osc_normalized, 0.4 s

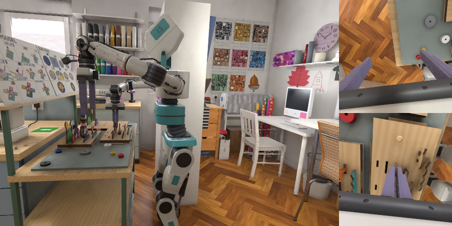R 405 -94 88, 0 0 -100, -100 2 0, 5. L 456 420 289, 0 0 -100, 0 -100 0, 128. Base. Camera 253 1244 416, -17 -97 -17, -99 17 4

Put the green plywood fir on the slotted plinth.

[-0.001, 0.002, -0.043, 0.000, 0.000, 0.000, 1.00, 0.000, 0.000, 0.000, 0.000, 0.000, 0.000, -1.00, 0.000, 0.000, 0.000]
